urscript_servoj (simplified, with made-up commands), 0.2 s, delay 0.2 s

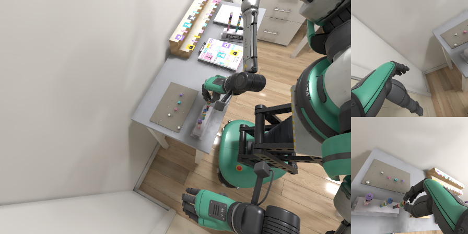R joints 114 17 -110 121 72 -95 136, 391 -14 962, 0 1 -100, 84 -55 0, 5, tips 15 36 125, 25 55 126, 6 58 125, -10 42 56, -22 42 51. L joints -4 42 35 143 54 -102 16, 356 348 1016, 0 0 -100, -100 0 0, 96, tips 15 12 123, 21 -106 124, 4 -106 125, -13 -107 122, -28 -104 102. Torso joints 267. Base. Camera 405 320 1537, 17 -36 -92, -97 -22 -10
right: servoj([1.9978, 0.2992, -1.9145, 2.1105, 1.2598, -1.6595, 2.3787])
right: rq_move(242)
right: set_thumb([0.015, 0.036, 0.125])
right: set_index([0.025, 0.055, 0.126])
right: set_middle([0.006, 0.058, 0.125])
right: set_ring([-0.010, 0.042, 0.056])
right: set_little([-0.022, 0.042, 0.051])
left: servoj([-0.0704, 0.7298, 0.6183, 2.4931, 0.9478, -1.7801, 0.2800])
left: rq_move(0)
left: set_thumb([0.015, 0.012, 0.123])
left: set_index([0.021, -0.106, 0.124])
left: set_middle([0.004, -0.106, 0.125])
left: set_ring([-0.013, -0.107, 0.122])
left: set_little([-0.028, -0.104, 0.102])
set_torso([0.267])
set_base([0.000, 0.000, 0.0000])

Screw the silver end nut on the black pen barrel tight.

right: servoj([2.0709, 0.5716, -2.0207, 2.3107, 0.9851, -1.1915, 1.7230])
right: rq_move(215)
right: set_thumb([0.015, 0.030, 0.125])
right: set_index([0.025, 0.063, 0.126])
right: set_middle([0.006, 0.064, 0.125])
right: set_ring([-0.010, 0.040, 0.058])
right: set_little([-0.021, 0.041, 0.052])
left: servoj([-0.0727, 0.7284, 0.6171, 2.4919, 0.9457, -1.7778, 0.2784])
